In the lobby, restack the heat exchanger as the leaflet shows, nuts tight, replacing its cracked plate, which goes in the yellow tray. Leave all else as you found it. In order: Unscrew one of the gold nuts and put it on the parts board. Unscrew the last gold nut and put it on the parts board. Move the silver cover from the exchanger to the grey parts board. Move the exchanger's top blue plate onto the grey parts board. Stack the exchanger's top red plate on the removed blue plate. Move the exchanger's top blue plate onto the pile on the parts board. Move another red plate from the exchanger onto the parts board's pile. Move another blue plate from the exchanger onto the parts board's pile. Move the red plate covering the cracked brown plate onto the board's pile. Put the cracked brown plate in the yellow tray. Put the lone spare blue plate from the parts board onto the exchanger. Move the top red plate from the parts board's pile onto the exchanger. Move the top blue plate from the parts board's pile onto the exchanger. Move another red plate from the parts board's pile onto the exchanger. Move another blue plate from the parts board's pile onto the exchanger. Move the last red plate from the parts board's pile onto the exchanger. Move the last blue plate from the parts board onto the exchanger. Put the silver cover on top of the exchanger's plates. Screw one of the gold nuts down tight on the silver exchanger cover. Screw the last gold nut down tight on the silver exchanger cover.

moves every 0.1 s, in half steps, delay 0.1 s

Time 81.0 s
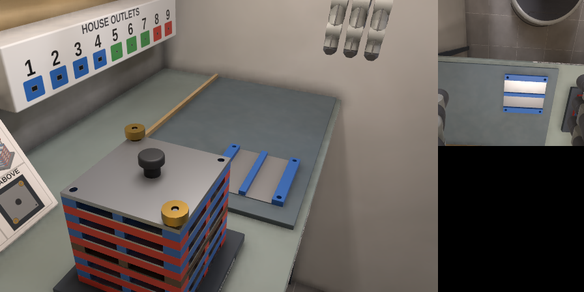C531 R561538416500600500464500407152t500408676i530590678m500590678r470590678e619447339

hold
B503500494
B511500480
B521499462
R498502504 B528499449
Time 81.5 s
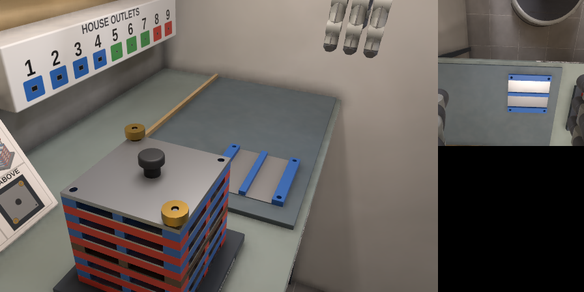C531 R564537423500600501459500409152t500408676i530590678m500590678r470590678e616447343

B531498444
R502500500 B530499446
B525499457
B516500471
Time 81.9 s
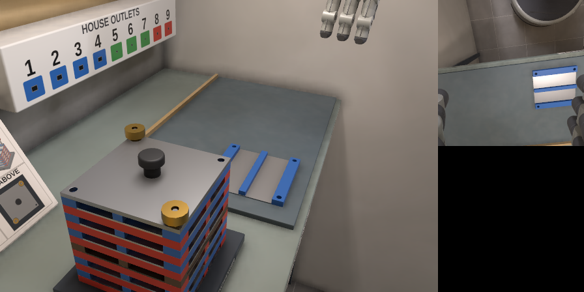C531 R570538441500600500445500417152t500408676i530590678m500590678r470590678e610447353

hold
R500498496
hold
hold
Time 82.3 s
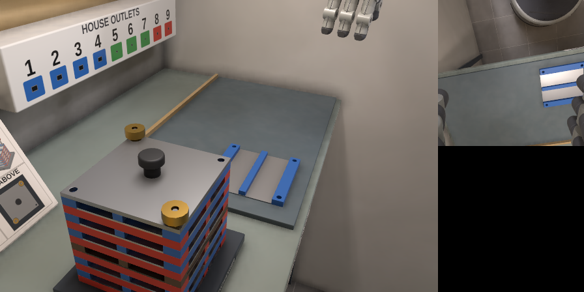C531 R571538443500600500443500418152t500408676i530590678m500590678r470590678e609447354

hold
hold
R493500489500510500500t500501500i500499500m500499500r500499500
R482504476500524500500t500510500i500490500m500490500r500490500
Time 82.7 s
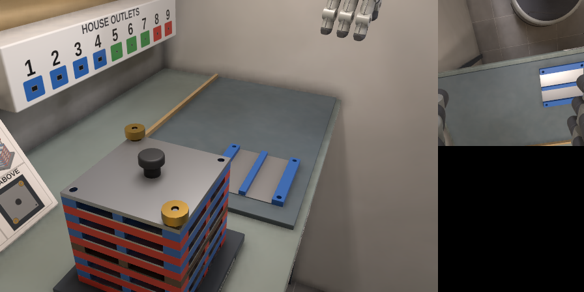C531 R571538443500600500442500418152t500408676i530590678m500590678r470590678e609447354

R471506459500542500500t500512500i500488500m500488500r500488500
R460506446500556500500t500511499i500489499m500489499r500489499
R455508438500564500500t500508499i500490499m500490499r500490499
R452508434500570500500t500507500i500489500m500489500r500489500
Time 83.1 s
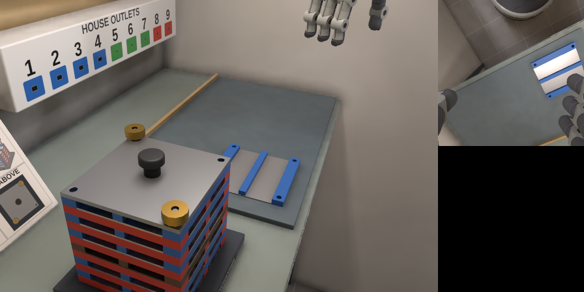C531 R563539431500600500414500449131t500421676i530575678m500575678r470575678e610445348

R452508432500572500500t500506500i500488500m500488500r500488500
R452508432500570500500t500507500i500488500m500488500r500488500
R452510432498570502500t500507500i500488500m500488500r500488500
R452510434498572502500t500508499i500488500m500488500r500488500
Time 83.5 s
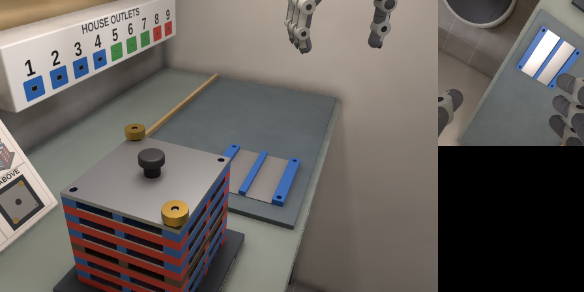C531 R552542416500600500400500502109t500428676i530561678m500561678r470561678e612444342

R452510434500572500500t500509499i500488500m500488500r500488500
R450508433500570500500t500510499i500488500m500488500r500488500
R450508431500570502500t500510500i500488500m500488500r500488500
R452510432498572502500t500511500i500488500m500488500r500488500
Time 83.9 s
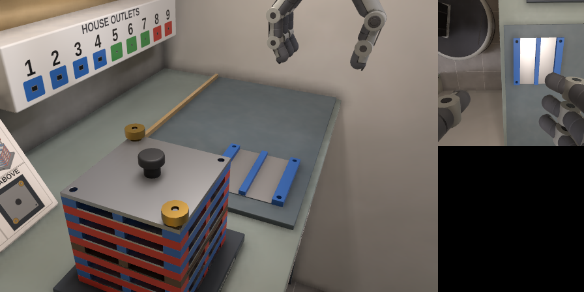C531 R542543403501600501412500548088t500437676i530549678m500549678r470549678e612444340

R452510432498572502500t500511500i500488500m500488500r500488500
R452510434500572500500t500511500i500495500m500495500r500495500
R452508434500572500500t500512500i500495500m500495500r500495500
R450508431500570502500t500512500i500496500m500496500r500496500
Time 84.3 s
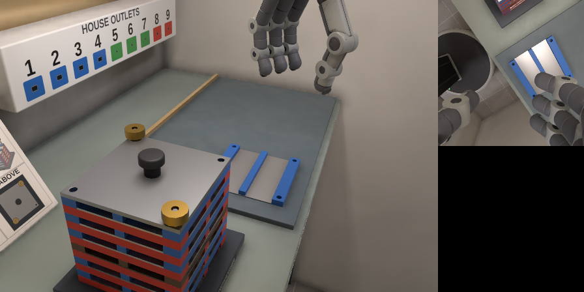C531 R530546385501600500458500591064t500450676i530537678m500537678r470537678e610444338

R450510431500572502500t500512500
R452510434498572502500t500503500
R452508434498570502500t500513498i500492499m500492499r500492499
R452508434500572500500t500505500i500499500m500499500r500499500
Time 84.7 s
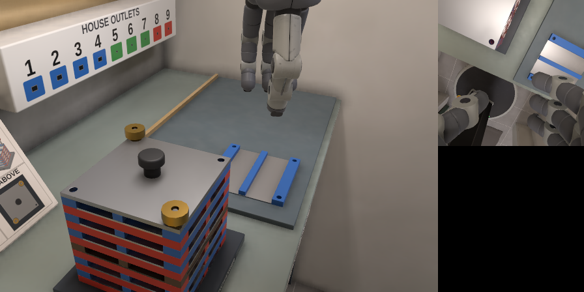C531 R521548372500600500505500600051t500459676i530534678m500534678r470534678e608444338

R452508432500572500500t500513498i500494499m500494499r500494499
R452510432500572502500t500500501i500503500m500503500r500503500
R452510434500572502500
R452510434500570500500
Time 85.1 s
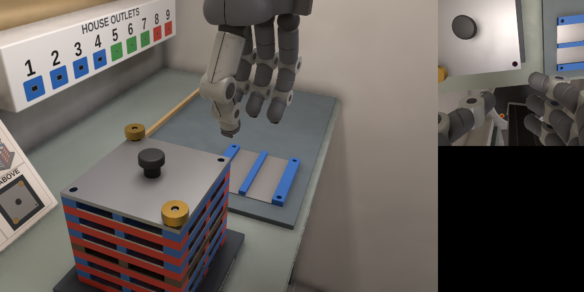C531 R509550355500600500563500578042t500467675i530531678m500531678r470531678e599446338

R450510433500572500500
R450510431500574502500
R450508431500572502500
R453508436500568502500
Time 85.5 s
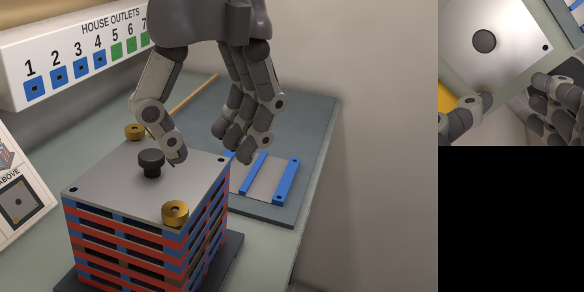C531 R498552339501600500594499533045t500465676i530533678m500533678r470533678e590448337

R459508444500560502500
R470506457500546502500
R482504472500530502500
R491500487
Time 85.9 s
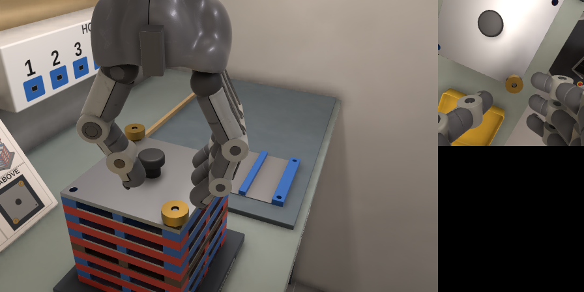C531 R491554329500600501600500497045t500465676i530533678m500533678r470533678e583451335

R498500498498502500500
hold
hold
R502504502500492502500
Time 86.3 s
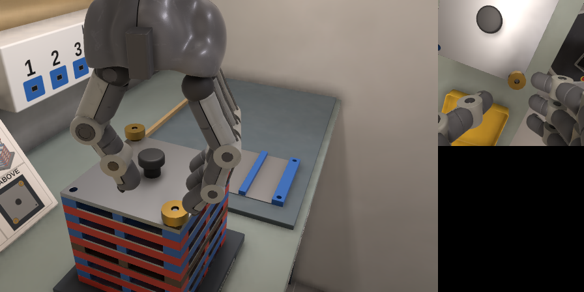C531 R490554329500600500600500496045t500465676i530533678m500533678r470533678e583451335

R504512504500482502500
R507524509500470500500
R509534511500462500500
R507538509500470500500
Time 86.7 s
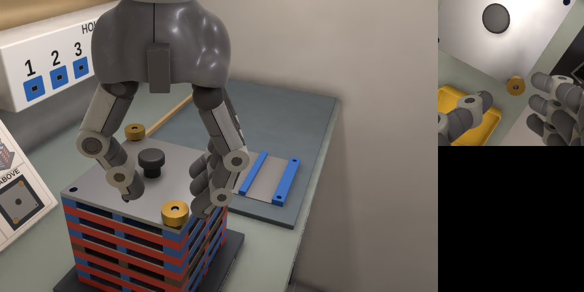C531 R492559331500600500598500517045t500465676i530533678m500533678r470533678e583451336

R506538505500484500500t500504500i500497501m500497501r500497501
R502530502t500512500i500489501m500489501r500489501
R500520500500498500500t500512500i500488500m500488500r500488500
R500510500t500512500i500487500m500487500r500487500
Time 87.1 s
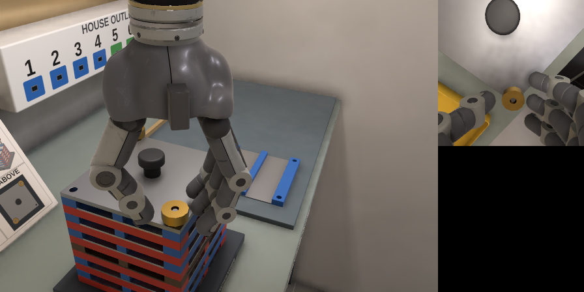C531 R492565331500600500597500525030t500473676i530525679m500526679r470525679e581452337

Rt500501499i500500499m500499499r500500499
Rt500506496i500499498m500496497r500499498
Rt500515493i500495497m500491496r500496497
Rt500520491i500491496m500487495r500491496
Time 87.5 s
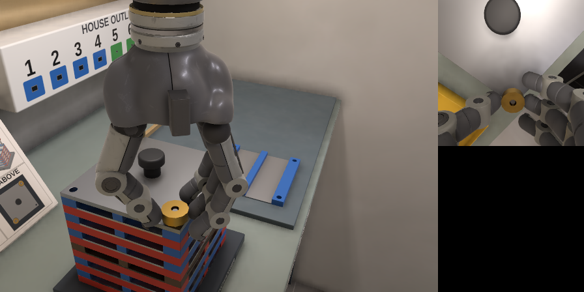C531 R492566331500600500597500525025t500478674i530521677m500525678r470521677e580452337

Rm500486496
R502498502500498500500t500519492i500493498m500483495r500493498
R504498502500484500500t500518493m500482495
R504498500500468500500i500497500r500497500
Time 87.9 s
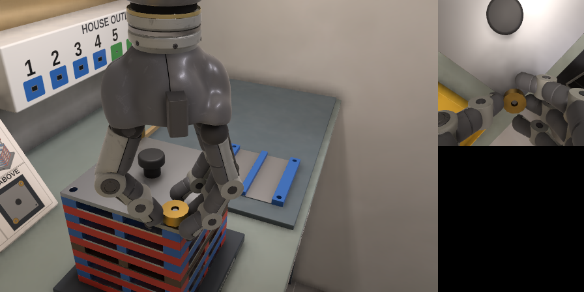C531 R492566331500600500596500527023t500480674i530512674m500526678r470512674e580452337

R504498500500460500500m500481495
R504498500500456500500i500499500m500480494r500498500
R502498504500456502500t500518493i500498500m500479494
R501500506500456502500m500478493r500498500
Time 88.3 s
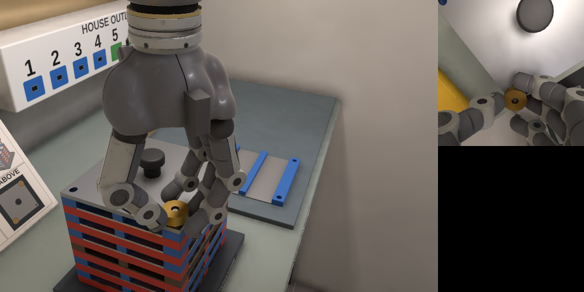C531 R492566330501600500584500554022t500482674i530510674m500527679r470510674e580452338

R499500508500454502500
R497500510502448502500t500517493i500497499m500476492r500498500
R495500512502432502500i500496499m500479494
R493500513500412502500e500502522
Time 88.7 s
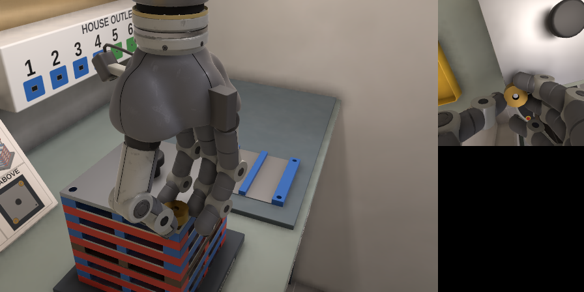C531 R495566329502600499554500584018t500484673i530513675m500525679r470508674e580452339

R487500513501398506500t500519492r500499500
R481500508501388510500
R475500506501386510500
R480500504499388508500
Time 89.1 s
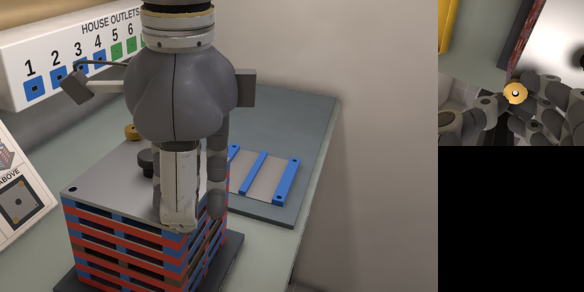C531 R496566331503600500482501598013t500485673i530519677m500521678r470507674e581452343

R480500500499388506500
R480500496500390504500
R481500492498392502500
R483500486498392502500e492508527
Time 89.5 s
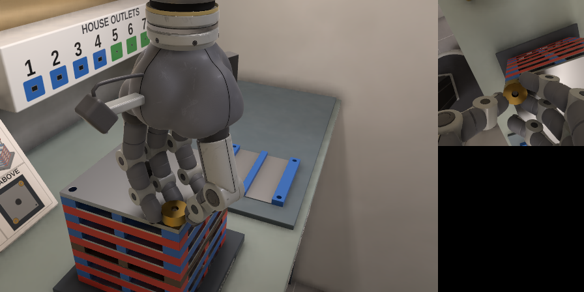C531 R496566333501600501422500563013t500485674i530518677m500521678r470507674e582452346

R485500483498392502500
R490500479498392500500
R494500477498394500500
R498500476498394500500
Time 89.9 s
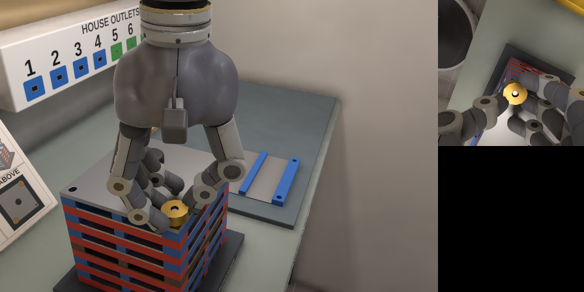C531 R493566335500600501402500478013t500485674i530518678m500521678r470507674e581454352

R502500476498394498500
R506500476498394498500
R512500479498394496500
R516500481498394496500e495514532
